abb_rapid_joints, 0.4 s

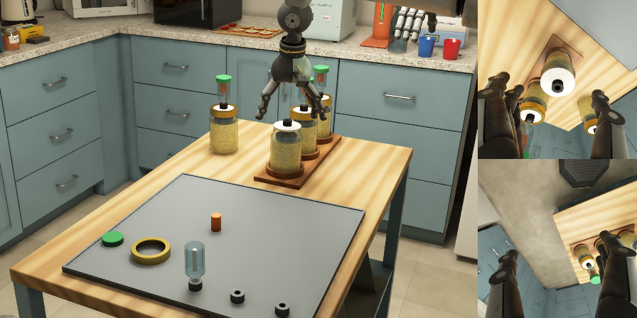R joints -36 135 38 111 -69 29 55, 492 -323 332, 0 0 -100, 0 100 0, 126, tips 0 -75 145, 23 74 147, 0 74 147, -23 74 147. L joints 95 14 -105 74 -71 6 18, 625 49 171, 9 -9 -99, 68 73 -1, 113, tips 0 68 147, 23 -81 144, 0 -63 149, -23 -76 147. Torso joints 839. Base. Camera -146 1094 615, 61 -68 -40, -74 -67 1
T_ROB_R: MoveAbsJ [-36.1,134.6,37.9,111.4,-69.0,29.1,54.7], vmax, fine, tool0;
T_ROB_R: g_MoveTo 126.1;
T_ROB_R: Set_thumb [0.0,-75.3,145.1];
T_ROB_R: Set_index [23.0,73.6,146.7];
T_ROB_R: Set_middle [0.0,73.6,146.7];
T_ROB_R: Set_ring [-23.0,73.6,146.7];
T_ROB_L: MoveAbsJ [94.8,14.3,-105.1,74.0,-70.8,6.2,18.1], vmax, fine, tool0;
T_ROB_L: g_MoveTo 113.5;
T_ROB_L: Set_thumb [0.0,68.2,147.5];
T_ROB_L: Set_index [23.0,-80.5,143.6];
T_ROB_L: Set_middle [0.0,-63.0,149.3];
T_ROB_L: Set_ring [-23.0,-76.4,147.2];
Set_torso [838.9];
Set_base [0.0,0.0,0.0];

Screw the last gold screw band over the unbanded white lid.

T_ROB_L: MoveAbsJ [94.9,14.3,-105.0,73.8,-71.0,6.3,18.4], vmax, fine, tool0;
T_ROB_L: g_MoveTo 126.1;
T_ROB_L: Set_thumb [0.0,73.6,145.1];
T_ROB_L: Set_index [23.0,-71.1,146.8];
T_ROB_L: Set_middle [0.0,-68.3,146.5];
T_ROB_L: Set_ring [-23.0,-71.7,146.9];
